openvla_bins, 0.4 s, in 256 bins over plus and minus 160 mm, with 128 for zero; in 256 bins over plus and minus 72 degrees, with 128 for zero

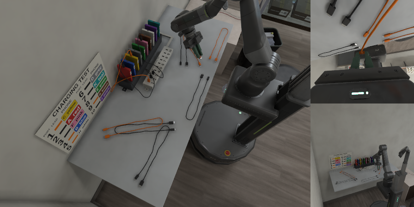R 262 -290 1154, 48 75 46, 69 -64 33, 15. Base. Camera 991, 0 -46 -89

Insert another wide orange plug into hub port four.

88 143 97 144 76 95 0 128 128 128
